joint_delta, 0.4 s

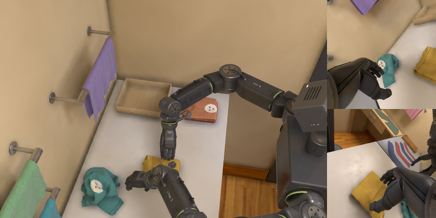R joints 84 39 -87 88 108 -71 -56, 524 -114 935, 5 -14 -99, -17 98 -14, 60, tips 12 3 105, 17 76 105, 3 76 105, -10 76 102, -23 78 91. L joints 109 33 -118 98 63 -46 66, 605 91 968, 8 -2 -100, -96 26 -8, 40, tips 13 -13 105, 18 -65 106, 3 -66 106, -11 -66 102, -23 -68 92. Torso joints 694. Base. Camera 395 707 2121, 13 -65 -75, -98 -19 0

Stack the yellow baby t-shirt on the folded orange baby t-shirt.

R568464397527525494379501t500500500i500500500m500500500r500499500l500500500 L522530488523505506489501t500500500i500500500m500500500r500501500l500500500 B500500500
